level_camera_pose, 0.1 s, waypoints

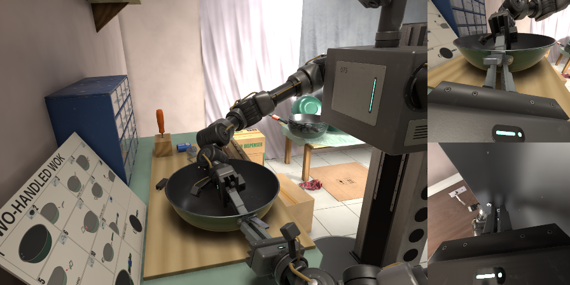R 53 400 528, 35 32 -88, 5 93 36, 8. L 63 414 500, -44 2 90, 87 25 43, 12. Base. Camera 475, -2 36 93, 100 5 0
R513600382535532412505593536008 L516603375456502590587525543012 B500500500

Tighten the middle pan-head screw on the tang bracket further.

R513600382535532412504594535000 L516603375465502594594498535012
